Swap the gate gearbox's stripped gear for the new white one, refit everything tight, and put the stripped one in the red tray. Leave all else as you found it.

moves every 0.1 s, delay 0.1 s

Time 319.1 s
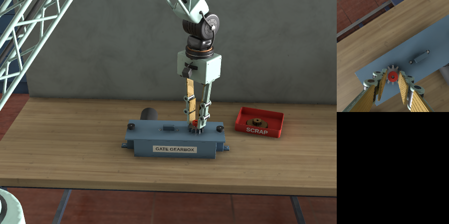C530 R526693568500600500413500549033e462524515

R500500500500458500500
R500500500500457500500
R500500500500457500500
R500500500500458500500
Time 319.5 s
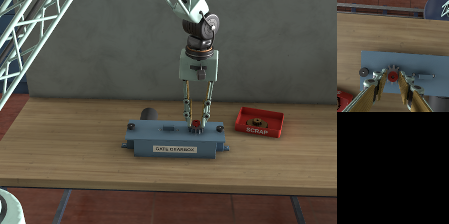C530 R526693568500600500401500488033e462525515

R500500500500458500500
R500500500500458500500
R500500500500457500500
R500500500500457500500
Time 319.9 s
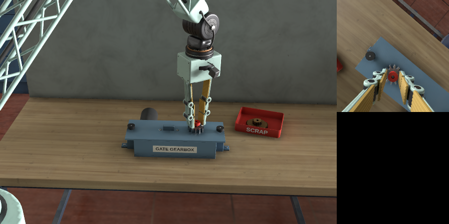C530 R526693568500600500422500438033e462525515

R500500500500458500500
R500500500500458500500
R500500500500457500500
R500500500500457500500
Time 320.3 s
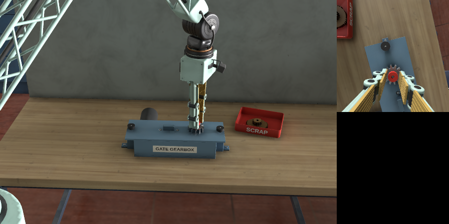C530 R526693568500600500473500404033e462524515

R500500500500459500500
R500500500500466500500
R500500500500474500500
R500500500500486500500
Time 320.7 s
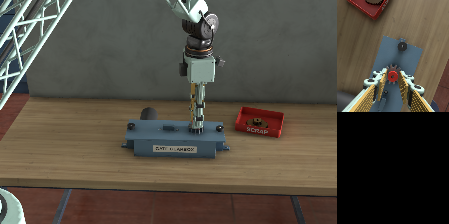C530 R526693568500600500523500403033e462524515

R500500500500495500500
hold
R500500500500501500485
hold
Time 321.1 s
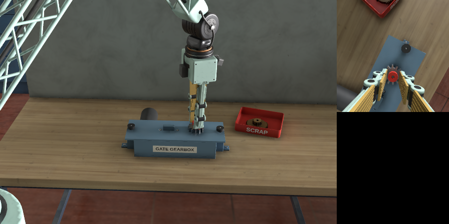C530 R526693568500600500528500404032e462524515

hold
hold
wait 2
R500500500500501500490
R500500500500509500500
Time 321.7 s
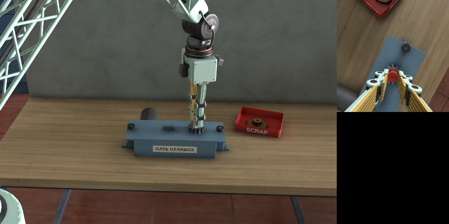C530 R526693568500600500527500404025e462524515

R500500500500520500500
R500500500500531500500
R500500500500538500500
R500500500500541500500
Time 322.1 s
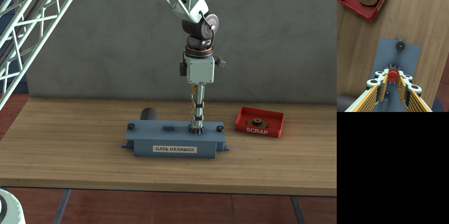C530 R526693568500600500494500400024e462524515

R500500500500543500500
R500500500500543500500
R500500500500542500500
R500500500500542500500
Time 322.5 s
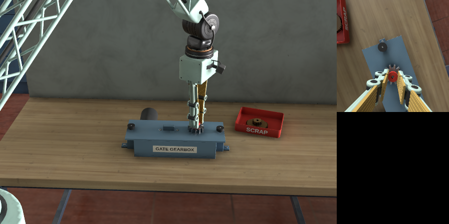C530 R526693568500600500431500428024e462525515

R500500500500543500500
R500500500500543500500
R500500500500542500500
R500500500500542500500
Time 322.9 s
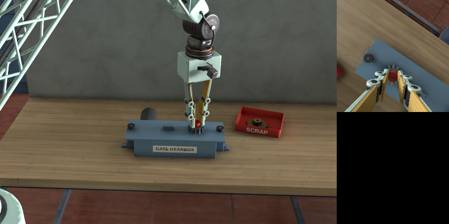C530 R526693568500600500403500475024e462525515

R500500500500543500500
R500500500500543500500
R500500500500543500500
R500500500500543500500
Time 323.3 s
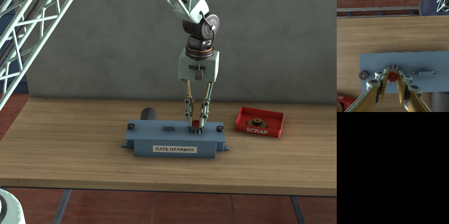C530 R526694568500600500410500544024e463525515

R500500500500542500500
R500500500500542500500
R500500500500543500500
R500500500500543500500
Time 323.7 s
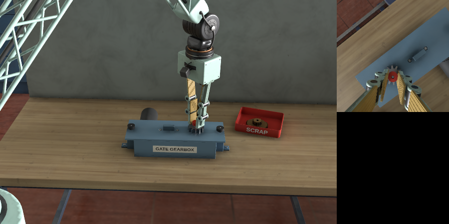C530 R526694568500600500446500584024e462524515

R500500500500542500500
R500500500500542500500
R500500500500543500500
R500500500500543500500
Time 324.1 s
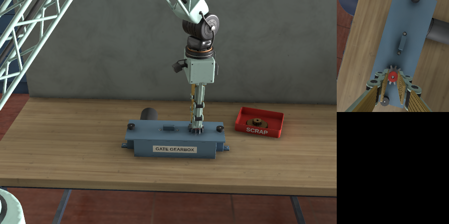C530 R526694568500600500505500600024e462524515

R500500500500542500500
R500500500500542500500
R500500500500543500500
R500500500500543500500
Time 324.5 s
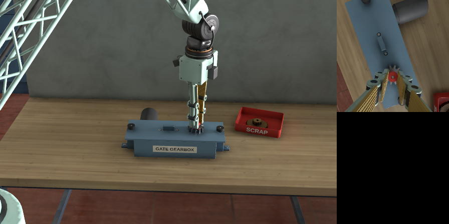C530 R526694568500600500563500578024e462524515

R500500500500542500500
R500500500500542500500
R500500500500543500500
R500500500500543500500
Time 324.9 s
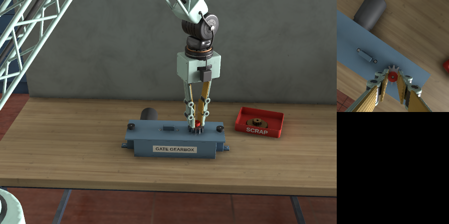C530 R526694568500600500596500526024e462524515

R500500500500543500500
R500500500500542500500
R500500500500541500500
R500500500500535500500
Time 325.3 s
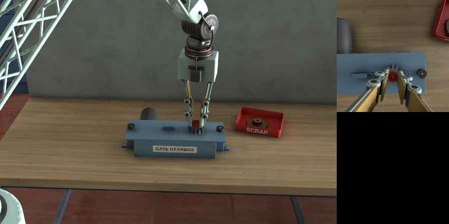C530 R526694568500600500594500465024e462524515

R500500500500526500510
R500500499500514500509
R500500500500505500500
R500500500
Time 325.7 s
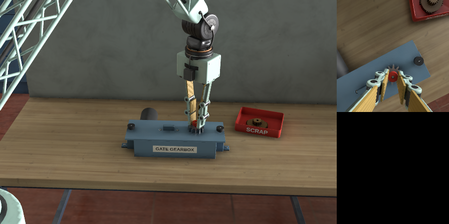C530 R526694568500600500578499437033e462524515

hold
hold
hold
R500500500500490500500
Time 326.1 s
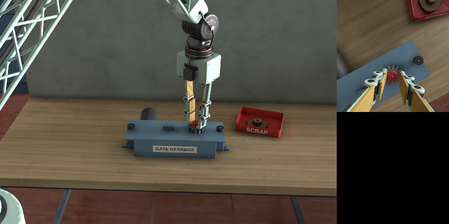C530 R526694568500600500578500438033e462524515

R500500500500479500500
R500500500500469500500
R500500500500462500500
R500500500500459500500
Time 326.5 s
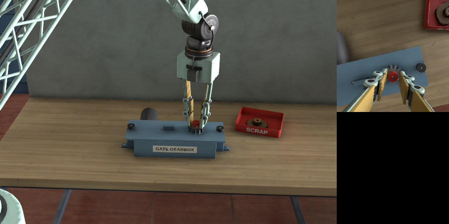C530 R526694568500600500596500474033e462524515

R500500500500458500500
R500500500500458500500
R500500500500459500500
R500500500500459500500
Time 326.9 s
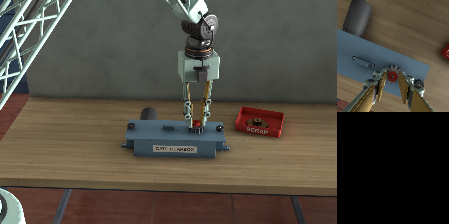C530 R526694568500600500591499541033e462524515

R500500500500458500500
R500500500500458500500
R500500500500459500500
R500500500500459500500
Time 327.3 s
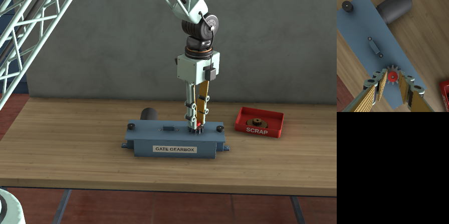C530 R526694568500600500557499582033e462524515

R500500500499459500500
R500500500499459500500
R500500500500458500500
R500500500500458500500
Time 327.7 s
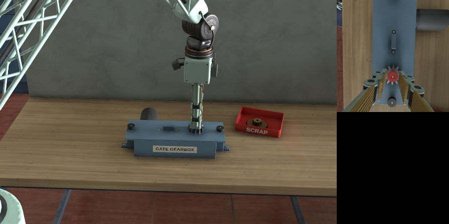C530 R526694568500600500500500600033e462524515

R500500500500459500500
R500500500500459500500
R500500499500458500500
R500500500500458500500
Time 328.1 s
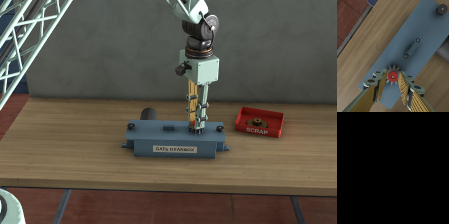C530 R526694568500600500436500577033e462524515

R500500500500459500500
R500500500500459500500
R500500500500459500500
R500500500500458500500
